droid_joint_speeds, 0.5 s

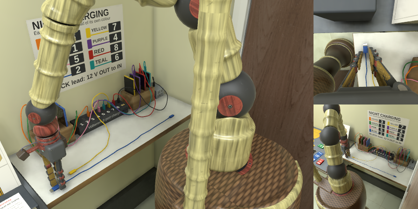R joints -37 21 42 94 -1 22 126, 435 299 23, 1 0 -100, 100 3 1, 23. Torso joints 260. Base. Camera -239 533 695, 60 -62 -51, -72 -70 0

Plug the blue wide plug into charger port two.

[0.00, 0.02, 0.00, -0.02, 0.00, 0.01, -0.01, 0.90, 0.000, 0.000, 0.000, 0.000]
